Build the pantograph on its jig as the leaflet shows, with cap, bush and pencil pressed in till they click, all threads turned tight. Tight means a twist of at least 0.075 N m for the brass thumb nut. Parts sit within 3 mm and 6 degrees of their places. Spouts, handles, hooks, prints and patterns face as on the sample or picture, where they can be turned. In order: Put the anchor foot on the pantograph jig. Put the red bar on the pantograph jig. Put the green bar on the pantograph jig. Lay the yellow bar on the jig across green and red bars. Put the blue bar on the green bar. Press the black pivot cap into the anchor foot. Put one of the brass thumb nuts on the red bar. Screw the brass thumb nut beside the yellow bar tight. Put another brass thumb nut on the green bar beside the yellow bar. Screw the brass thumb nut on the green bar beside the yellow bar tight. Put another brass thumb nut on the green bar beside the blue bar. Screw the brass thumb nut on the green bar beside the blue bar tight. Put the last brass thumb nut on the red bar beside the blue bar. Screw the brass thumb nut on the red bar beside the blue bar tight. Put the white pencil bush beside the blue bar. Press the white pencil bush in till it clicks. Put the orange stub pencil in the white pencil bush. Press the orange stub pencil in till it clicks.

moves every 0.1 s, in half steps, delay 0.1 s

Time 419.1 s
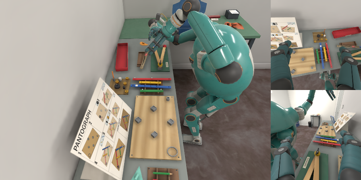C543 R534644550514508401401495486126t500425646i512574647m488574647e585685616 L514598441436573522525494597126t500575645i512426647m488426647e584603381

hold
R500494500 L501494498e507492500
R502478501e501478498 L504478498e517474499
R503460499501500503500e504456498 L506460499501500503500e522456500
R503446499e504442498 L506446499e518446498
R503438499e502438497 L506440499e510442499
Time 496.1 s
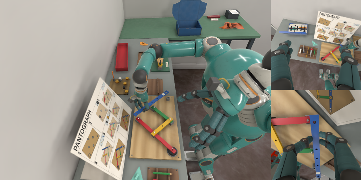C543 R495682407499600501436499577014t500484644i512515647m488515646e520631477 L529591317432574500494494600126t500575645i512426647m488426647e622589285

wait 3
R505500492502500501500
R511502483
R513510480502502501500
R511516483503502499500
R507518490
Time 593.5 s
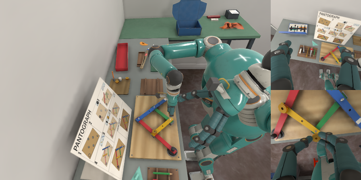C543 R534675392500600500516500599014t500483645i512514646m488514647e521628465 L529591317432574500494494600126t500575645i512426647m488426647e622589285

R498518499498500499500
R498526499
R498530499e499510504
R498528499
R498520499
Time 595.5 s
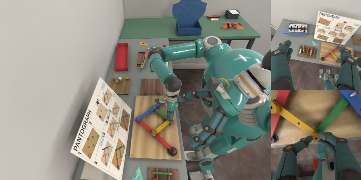C543 R533685392501600499516500599014t500483645i512514646m488514647e521633466 L529591317432574500494494600126t500575645i512426647m488426647e622589285

R500504500
Rt500510496i500496499m500492497
hold
hold
R499500502499530502500
R499500502499562502500
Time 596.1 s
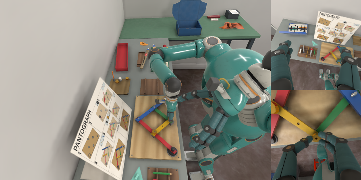C543 R533685392500600499524501597014t500483645i512514646m488515647e521633466 L529591317432574500494494600126t500575645i512426647m488426647e622589285

R499500502500590500500
R501500503500606500500
R501500503500614500500
R501500503500618500500
R501500503499620502500
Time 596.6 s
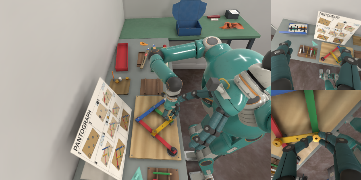C543 R534685392498600499593502536014t500483645i512514646m488515647e521635466 L529591317432574500494494600126t500575645i512426647m488426647e622589285

R503500502501618503500
R503500502500618500500
R503502499500618500500
R503502499500616500500e500490493
R504500498500618500500e497474493
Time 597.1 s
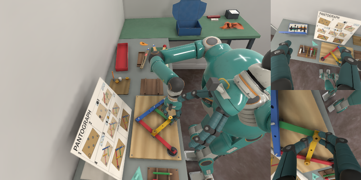C543 R534685392496600501575504434014t500483645i512514646m488515646e521636464 L529591317432574500494494600126t500575645i512426647m488426647e622589285

R502500497500618500500
R502502497500614500500t500507498i500496499m500493498
R501500498499598502500t500502499i500499499m500498499
R501500498499578502500t500499500i500501500m500501500
R501500498500544500500t500498500i500503500m500502500
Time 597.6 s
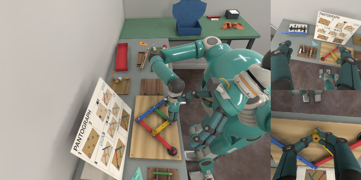C543 R534685392496600503490503401016t500481645i512515646m488515647e521635463 L529591317432574500494494600126t500575645i512426647m488426647e622589285

Rt500497500i500504500m500503500
R500500500500502500500t500497500i500505500m500504500
Rt500497500
Rt500499500i500504500m500504500
Rt500499500
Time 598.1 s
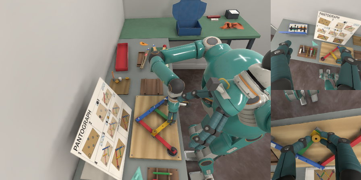C543 R535685392497600504484503401025t500477645i512520646m488520647e521636463 L529591317432574500494494600126t500575645i512426647m488426647e622589285

hold
hold
R499498502497486498500
R497496505496466495500
R497498505498434496500e498492513
R497500501498404499500
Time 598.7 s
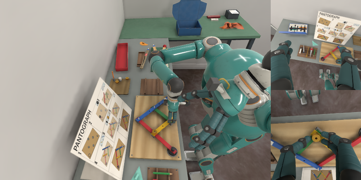C543 R534685392499600501501501400028t500477645i512522646m488522647e521635465 L529591317432574500494494600126t500575645i512426647m488426647e622589285

R498500499498388499500
R498500499500382500500
R497500501500382500500
R498500499500382500500
R498500499500382500500
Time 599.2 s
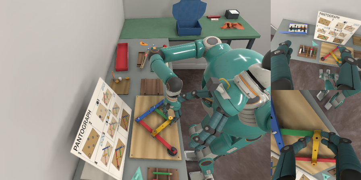C543 R534685392499600501587501451028t500477645i512522646m488522647e521634465 L529591317432574500494494600126t500575645i512426647m488426647e622589285

R499500497500382500500e499488497
R499500497500382500500
R499500497500384500500
R499500497500384500500
R501500498500382500500
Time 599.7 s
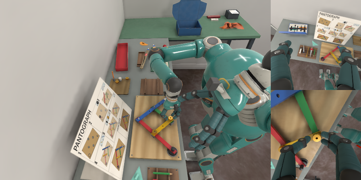C543 R533685392499600501584500555028t500477645i512522646m488522647e521632465 L529591317432574500494494600126t500575645i512426647m488426647e622589285

R501500498500384500500
R502500497500392500500
R501500498500418500500e499490497
R502500501500450500500t500504500i500497500m500496500
R502500501500474500500i500496500m500495500
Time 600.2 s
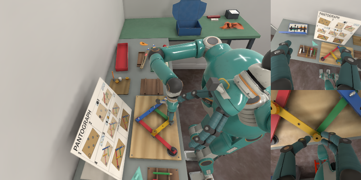C543 R534685391499600501509499600027t500477645i512522646m488522647e521631464 L529591317432574500494494600126t500575645i512426647m488426647e622589285

R500500500500486500500t500504500m500495500
R498500499500498500500t500504500i500496500m500495500
R500500500500510500500t500504500i500496500m500499500
R500500500500530500500t500502500
R500500500500554500500t500499500i500496501
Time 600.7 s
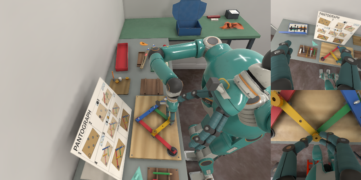C543 R534685391499600501505499600017t500483646i512516646m488517647e521631464 L529591317432574500494494600126t500575645i512426647m488426647e622589285

R497500501500582500500t500503499i500499500m500496499
R499500502500604500500t500507498i500497499m500494498
R499500502500616500500
R499500502500618500500t500507497i500496498m500494498
R499500502500618500500t500507497m500494498
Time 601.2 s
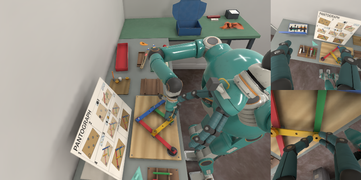C543 R533685392499600501580500560015t500484645i512515647m488516647e521632465 L529591317432574500494494600126t500575645i512426647m488426647e622589285

R501500503500618500500t500508497i500495498m500493498
R501500503502618501500e500498500
R501500503502618501500i500495498
R501500503500618500500
R503502502500618500500
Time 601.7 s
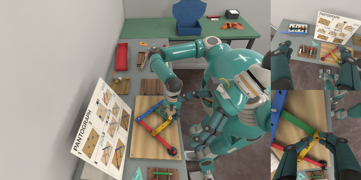C543 R534685392499600501590502457014t500485645i512515646m488516647e521633465 L529591317432574500494494600126t500575645i512426647m488426647e622589285

R503502502500618500500
R502502501500618500500
R502502501500618500500
R503502499500618500500
R503502499500618500500
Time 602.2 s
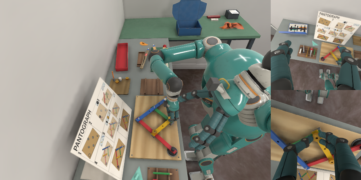C543 R534685392499600501504501400013t500485645i512515646m488516647e521636465 L529591317432574500494494600126t500575645i512426647m488426647e622589285

R503502499500618500500e500502500
R501502498500618500500
R501500498500618500500
R501502498500618500500e499490497
R499502497500618500500e498480499
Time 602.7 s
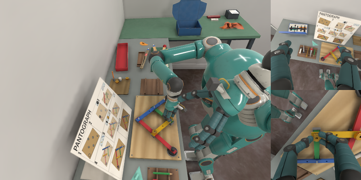C543 R535685392499600501413499451013t500485645i512515646m488516647e521636464 L529591317432574500494494600126t500575645i512426647m488426647e622589285

R499502497500618500500
R499502497500618500500
R499502497500618500500
R498502499500614500500
R498502499500594500500e500502500
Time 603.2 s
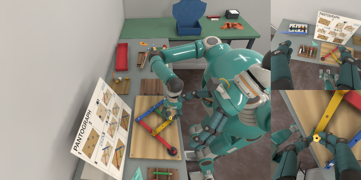C543 R534685391499600501416499554013t500485645i512515646m488516647e521637464 L529591317432574500494494600126t500575645i512426647m488426647e622589285

R498502499500570500500
R498500499500538500500
hold
R500502500500502500500
Rt500504499i500498499m500494498
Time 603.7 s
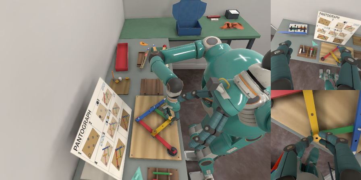C543 R534685391499600501446499584013t500485645i512515646m488516647e521637464 L529591317432574500494494600126t500575645i512426647m488426647e622589285

Ri500497499
Ri500497499m500495498
R500502500500498500500t500502500i500499500m500498500
R500502500500492500500t500499500i500501500m500501500
R500502500500474500500t500498500i500502500m500502500
R500502500500450500500t500497500i500503500m500503500
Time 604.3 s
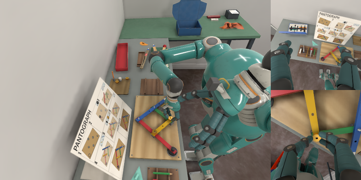C543 R534685391499600501439499580017t500483646i512516646m488517647e521637464 L529591317432574500494494600126t500575645i512426647m488426647e622589285

R502500501500420500500t500496500i500504500m500504500
R502500501500396500500t500495500i500505501m500505500
R502500501500384500500m500503500
R501500503500382500500
R501498503500382500500i500501500e498486503
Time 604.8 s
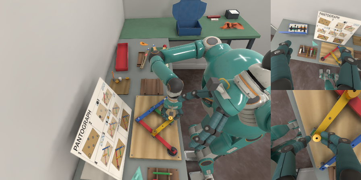C543 R535685392499600501400499499027t500477646i512522647m488522647e521635464 L529591317432574500494494600126t500575645i512426647m488426647e622589285

R501498503500384500500
R501500503500382500500
R499502502500382500500
R499500502500382500500
R499500502500382500500
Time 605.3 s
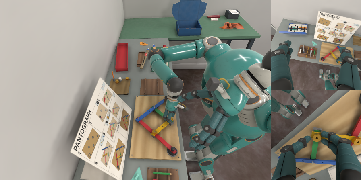C543 R534685392499600501454500411028t500477646i512522647m488522647e521633465 L529591317432574500494494600126t500575645i512426647m488426647e622589285

R497500501500382500500e499488502
R497500501500382500500
R497500501500382500500
R497500501501382498500
R498500499500384500500
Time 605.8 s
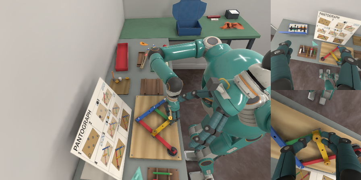C543 R534685393499600501558501419028t500477646i512522647m488522647e520632465 L529591317432574500494494600126t500575645i512426647m488426647e622589285

R499500497500382500500
R498500499500382500500e499490497
R498500499500382500500
R499500497500382500500
R501500496500384500500
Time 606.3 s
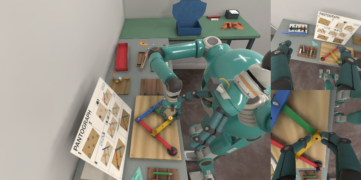C543 R533685392499600501599501514028t500477646i512522647m488522647e520631465 L529591317432574500494494600126t500575645i512426647m488426647e622589285

R499500497500384500500
R499500497500382500500e501492498
R501500498500382500500
R501500498500388500500
R503502499500406500500
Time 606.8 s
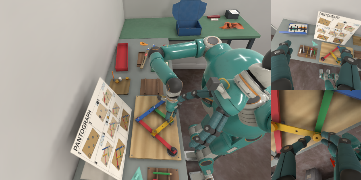C543 R534685391499600501535499594028t500477646i512522647m488522647e521630464 L529591317432574500494494600126t500575645i512426647m488426647e622589285

R501500498500432500500t500504500i500496500m500495500
R500500500500460500500t500505500i500495500m500494500
R500500500500482500500t500505500i500495500m500494500
R500500500500498500500t500505500i500495500m500494500
R500500500500510500500t500505500i500495500m500499499
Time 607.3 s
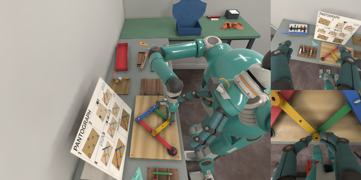C543 R534685391499600501502499600017t500482646i512517647m488517647e521630464 L529591317432574500494494600126t500575645i512426647m488426647e622589285

R500500500500532500500t500500499i500498500
R499500502500554500500t500503498i500498499m500495498e499496502
R499500502500582500500t500506497i500496498m500492498
R499500502500604500500m500493498
R499500502500616500500t500507498
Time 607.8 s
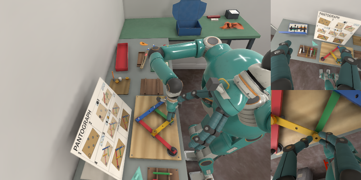C543 R534685392499600501558500582015t500483645i512515646m488515647e520630464 L529591317432574500494494600126t500575645i512426647m488426647e622589285

R499500502500618500500t500508498i500496499
R499500502500616500500t500508497i500495498m500493498
R501500503500618500500t500508497e501498503
R501500503500618500500t500508497
R501500503500618500500
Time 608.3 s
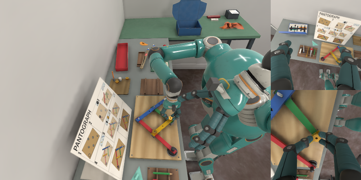C543 R533685392499600501599501486014t500484645i512515646m488516647e521630465 L529591317432574500494494600126t500575645i512426647m488426647e622589285

R501500503500618500500
R502500501502616501500
R503500502500616500500
R504500501500618500500
R502500501500618500500e500500500
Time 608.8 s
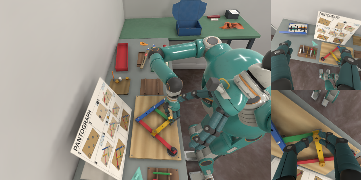C543 R534685393499600501534501406014t500484645i512515646m488516647e521632465 L529591317432574500494494600126t500575645i512426647m488426647e622589285

R503500499500618500500
R503500499500618500500
R503500499500618500500
R502500497500618500500
R502500497500618500500
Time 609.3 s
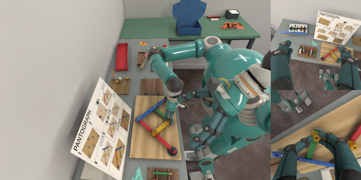C543 R535685392499600501432500426014t500484645i512515646m488516647e521634465 L529591317432574500494494600126t500575645i512426647m488426647e622589285

R501500498500618500500
R499500497500618500500e499502497
R499500497500618500500
R499500497500618500500
R499500497500616500500
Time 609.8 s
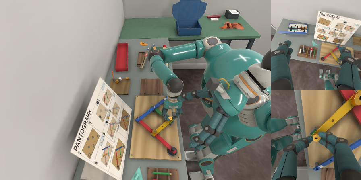C543 R535685392499600501404499527014t500484645i512515646m488516647e521635464 L529591317432574500494494600126t500575645i512426647m488426647e622589285

R498500496500612500500
R498500499499594502500
R498500499499570502500
R498500499500538500500t500506498m500494498
Rt500505498i500496498
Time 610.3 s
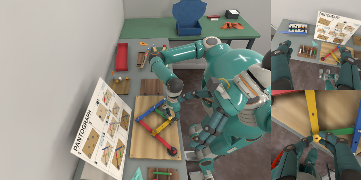C543 R534685391499600501447499585014t500484645i512515646m488516647e521638464 L529591317432574500494494600126t500575645i512426647m488426647e622589285

R500500500500502500500
Ri500496499m500495498
hold
Rt500504499i500497499m500496499
R500500500500498500500t500501500i500499500m500498500
R500500500500492500500t500499500i500501500m500501500
R500500500500474500500t500498500i500502500m500502500
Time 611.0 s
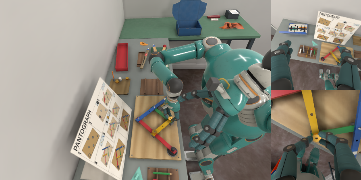C543 R534685391499600501447499585016t500483645i512516646m488516647e521638464 L529591317432574500494494600126t500575645i512426647m488426647e622589285

R502500501500452500500t500497500i500503500m500503500
R502500501500422500500t500496500i500504500m500504500e500488500
R502500501500396500500t500496500i500505500m500505500
R502500501500384500500i500503500m500503500
R502502501500382500500t500498500i500502500
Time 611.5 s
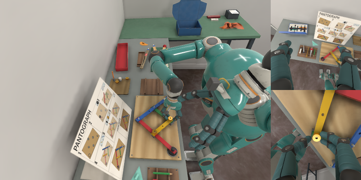C543 R534685391499600501406499534026t500478646i512521646m488522647e521636464 L529591317432574500494494600126t500575645i512426647m488426647e622589285

R501500503500382500500
R501500503500382500500
R501500503500384500500e499486502
R499500502500382500500
R499500502500382500500
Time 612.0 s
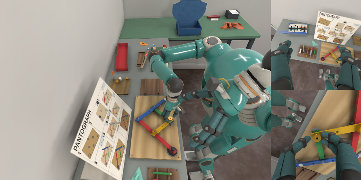C543 R535685392499600501427500432028t500477646i512522647m488522647e521633465 L529591317432574500494494600126t500575645i512426647m488426647e622589285

R499500502500382500500
R499498502500384500500
R497500501500382500500
R497500501500382500500
R496500499500384500500e498488503
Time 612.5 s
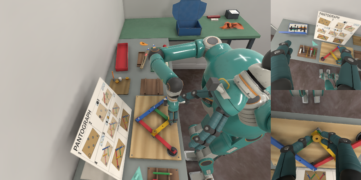C543 R534686392499600501527501404028t500477646i512522647m488522647e521633465 L529591317432574500494494600126t500575645i512426647m488426647e622589285

R496500499500384500500
R498500499500382500500
R499500497500382500500
R499500497500382500500
R499500497500382500500
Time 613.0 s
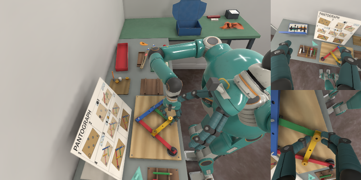C543 R533685392499600501598501479028t500477646i512522647m488522647e521631465 L529591317432574500494494600126t500575645i512426647m488426647e622589285

R499500497500382500500e499490497
R501500498500382500500
R501500498500382500500
R501500498500382500500
R501500498500386500500
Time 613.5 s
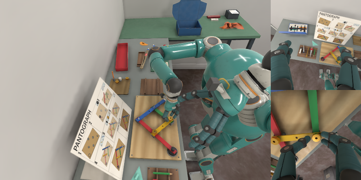C543 R534685391499600501563500577028t500477646i512522647m488522647e520630464 L529591317432574500494494600126t500575645i512426647m488426647e622589285

R501500498500408500500
R501500498500434500500t500504500i500496500m500494499
R500500500500462500500t500505500i500495500
R500500500500482500500t500505500i500495500m500494500e500492500
R500500500500498500500t500505500i500495500m500495500
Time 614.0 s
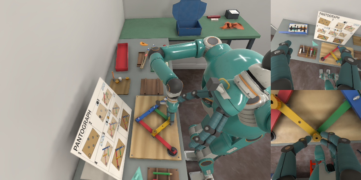C543 R534686391499600501505499600020t500480646i512518647m488518647e520629464 L529591317432574500494494600126t500575645i512426647m488426647e622589285

R500500500500510500500t500505500i500495500m500501500
R500500500500526500500t500501500i500499500m500498500
R499500502500546500500t500503499i500498499m500495499
R499502502500578500500t500506497i500496498m500492498
R499500502500604500500t500505498m500495498
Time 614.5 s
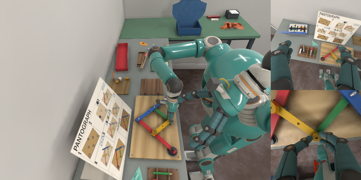C543 R534685391499600501530499596016t500483646i512516647m488516647e520629464 L529591317432574500494494600126t500575645i512426647m488426647e622589285

R499500502500614500500t500506498m500495498
R498500503500618500500t500507498i500496499m500495498
R498500503500618500500t500508497m500494498
R499500502500618500500i500495498e499498504
R501500503502618501500m500493498
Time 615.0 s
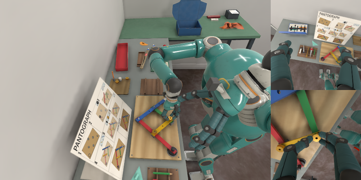C543 R533686392499600501598501521015t500484645i512515646m488516647e521631465 L529591317432574500494494600126t500575645i512426647m488426647e622589285

R502500501502618501500
R502500501500618500500
R503500502500618500500
R503500502500618500500
R503500499500618500500
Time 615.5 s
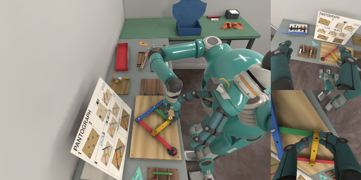C543 R534686392499600501563502422014t500484645i512515646m488516647e521632465 L529591317432574500494494600126t500575645i512426647m488426647e622589285

R503500499500618500500e500500500
R503500499500618500500
R503500499500618500500
R503500499500618500500
R503500499500618500500
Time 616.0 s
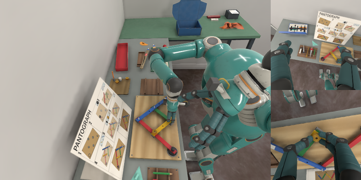C543 R534686392499600501460500408014t500484645i512515646m488516647e521633465 L529591317432574500494494600126t500575645i512426647m488426647e622589285

R502500497500616500500
R502500497500616500500
R499500497500618500500
R499500497500618500500e501502496
R499500497500614500500
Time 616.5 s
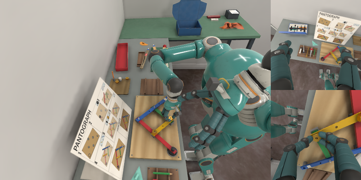C543 R535686392499600501400499493014t500484645i512515646m488516647e521635464 L529591317432574500494494600126t500575645i512426647m488426647e622589285

R499500497500590500500t500505498i500498499m500495498
R498502499500562500500i500497499m500493497
R499502502502534501500t500506498m500490497
Rt500507497m500489496
R501502503500502500500
